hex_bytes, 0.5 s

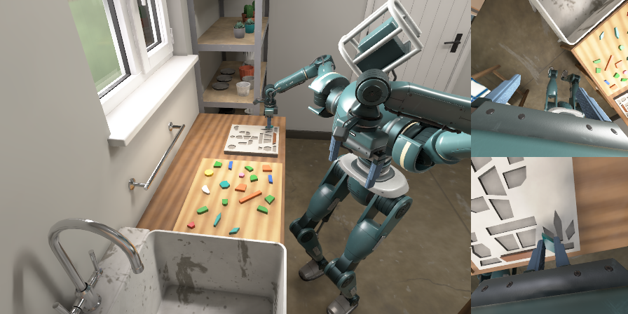R 174 815 1456, 1 100 0, 15 0 99, 18. L 271 436 551, 0 100 0, -44 0 90, 110. Base. Camera 887, -2 58 81, 100 3 0

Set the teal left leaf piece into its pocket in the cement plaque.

80181083D800800800FFF800800800800800800000800800800
